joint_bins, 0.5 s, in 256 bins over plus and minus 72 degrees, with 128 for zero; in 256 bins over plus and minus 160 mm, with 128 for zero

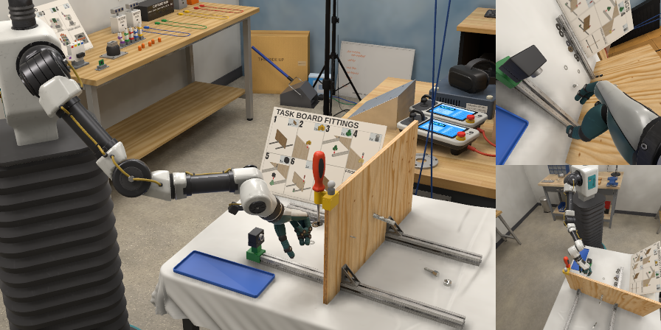R joints 26 26 60 42 -49 -63, 569 -459 837, 23 -32 -92, 81 58 0, 55, tips 15 11 124, 24 82 125, 7 82 125, -10 40 66, -22 39 60. Torso joints 438. Base. Camera -103 -1890 1853, 32 84 -44, 93 -37 -3

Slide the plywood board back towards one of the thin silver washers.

143 124 91 140 141 102 147 128 128 128 128 128 128 128 128 128 128 128 128 128 128 128 128 128 128 128
